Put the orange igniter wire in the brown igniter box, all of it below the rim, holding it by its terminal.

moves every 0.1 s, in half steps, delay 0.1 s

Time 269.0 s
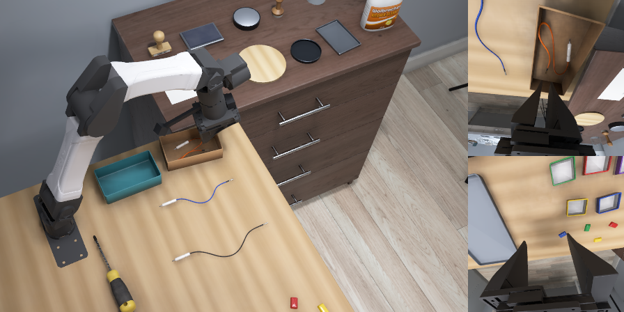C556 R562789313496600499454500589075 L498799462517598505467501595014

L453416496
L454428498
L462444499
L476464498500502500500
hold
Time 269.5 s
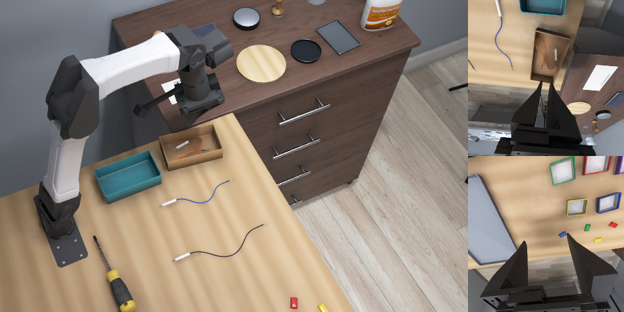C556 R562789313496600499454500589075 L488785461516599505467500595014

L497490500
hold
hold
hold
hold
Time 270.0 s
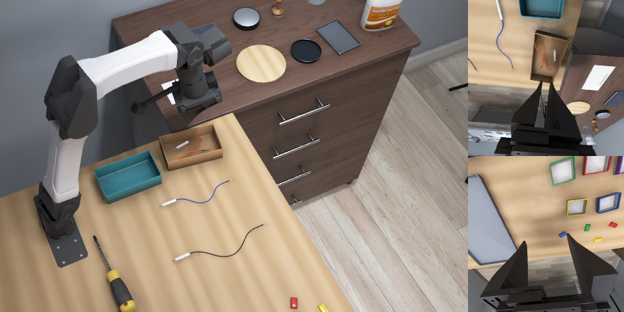C556 R562789313496600499454500589075 L488785461516599505468500595014

hold
hold
hold
hold
hold
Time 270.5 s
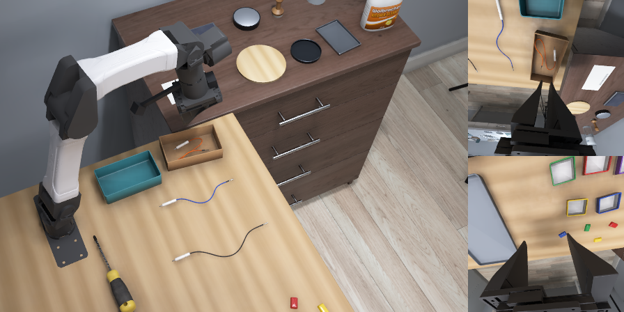C556 R562789313496600499454500589075 L488785461516599505468500595014

done
